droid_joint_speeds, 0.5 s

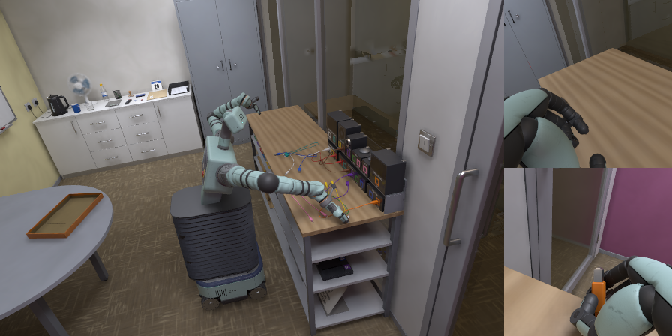R joints 122 91 -126 102 -154 72 -41, 622 -502 4, 58 1 -81, 2 -100 0, 0, tips 20 42 80, 16 48 93, 6 39 53. L joints 141 129 -85 131 -156 131 -113, 422 481 242, 52 -5 -85, -10 -100 0, 15, tips 14 -20 91, 14 -59 92, 6 -36 62. Torso joints 95. Base. Camera 114 -1619 1013, 8 87 -49, 98 -16 -13

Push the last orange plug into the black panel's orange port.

[0.02, 0.01, 0.00, 0.01, 0.00, 0.01, -0.02, 1.00, 0.001, -0.037, 0.021, -0.015, 0.061, 0.056, 0.002, 0.003, 0.001, 0.00, 0.00, 0.00, 0.00, 0.00, 0.00, 0.00, 0.81, 0.000, 0.000, 0.000, 0.000, 0.000, 0.000, 0.000, 0.000, 0.000, 0.000, 0.000, 0.000, 0.000]
